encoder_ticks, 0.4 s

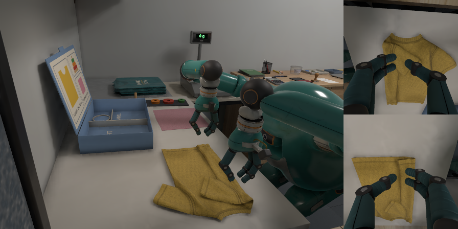R joints 137 48 -67 105 106 -101 -90, 455 -11 851, 3 0 -100, -100 0 -3, 16, tips 0 -17 144, 12 17 145, -12 16 145. L joints 145 91 -85 117 -68 96 57, 466 258 857, 3 0 -100, 100 0 3, 17, tips 0 17 143, 12 -17 145, -12 -17 145. Torso joints 224. Base. Camera 777 671 1243, -25 -88 -40, -97 26 4
3606,2592,1289,3238,3258,898,1021,16,0,-17,144,12,17,145,-12,16,145,3702,3087,1082,3375,1280,3140,2701,17,0,17,143,12,-17,145,-12,-17,145,224,0,0,2048

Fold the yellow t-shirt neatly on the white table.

3610,2572,1271,3092,3246,881,895,24,0,-21,146,12,20,146,-12,20,146,3705,2951,1049,3174,1273,3158,2633,25,0,22,145,12,-21,147,-12,-21,146,224,0,0,2048
